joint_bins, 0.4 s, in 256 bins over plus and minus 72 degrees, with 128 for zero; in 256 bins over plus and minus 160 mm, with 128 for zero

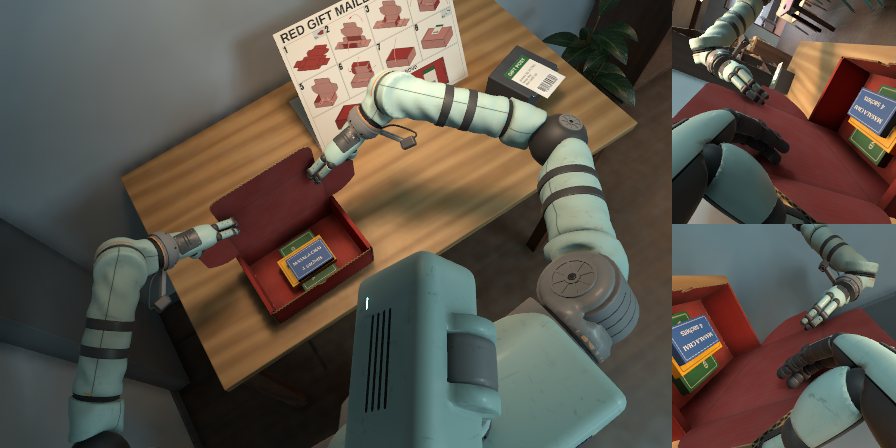R joints 65 54 -43 94 126 -69 -41, 542 -97 975, 26 26 -93, -13 96 23, 59, tips 11 2 105, 18 73 106, 4 73 105. L joints 56 59 -33 98 126 -73 -41, 535 155 974, 29 -24 -93, 7 97 -23, 58, tips 11 -5 104, 17 -76 105, 4 -74 105. Torso joints 217. Base. Camera 53 77 1811, 41 -13 -90, -53 -84 -12

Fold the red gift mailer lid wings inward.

132 136 115 156 68 152 200 62 129 144 126 128 118 127 128 123 127 129 136 117 156 72 152 196 198 128 133 128 128 128 128 128 125 128 128 128 128 128
